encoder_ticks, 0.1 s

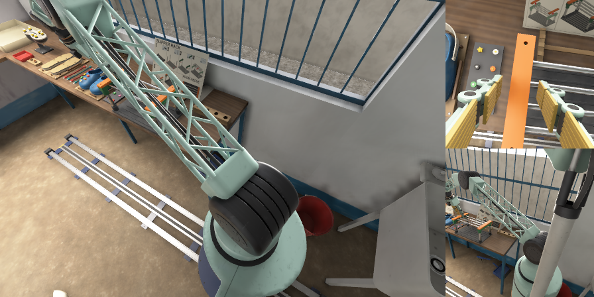R joints 14 64 50 -24 62 -92, 1051 -379 228, 0 -37 -93, -100 1 0, 60. Torso joints 244. Base. Camera 17 147 843, 29 -50 -81, -86 -50 0
2206,2778,2618,1773,2758,996,60,244,0,0,2048

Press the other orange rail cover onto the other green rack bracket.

2205,2758,2614,1778,2780,986,60,244,0,0,2048
